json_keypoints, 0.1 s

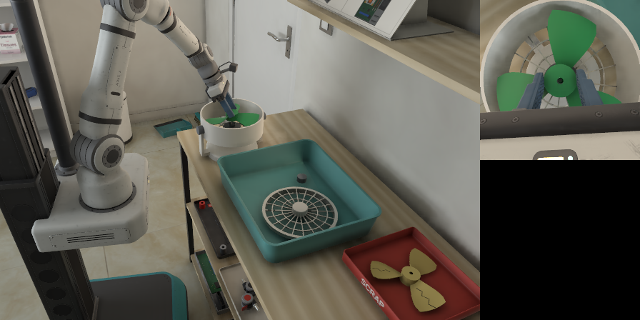R 475 302 174, 46 -13 -88, -28 -96 0, 44. Base. Camera 293 -967 866, 14 80 -58, 99 -16 2
{"arm": {"points": [419.8, 318.4, 279.4, 483.9, 333.2, 174.1, 465.7, 271.8, 173.9]}, "base": [0.0, 0.0, 0.000]}

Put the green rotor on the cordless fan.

{"arm": {"points": [420.1, 318.4, 273.5, 482.6, 328.4, 168.0, 467.3, 276.6, 167.8]}, "base": [0.2, 0.0, 0.000]}
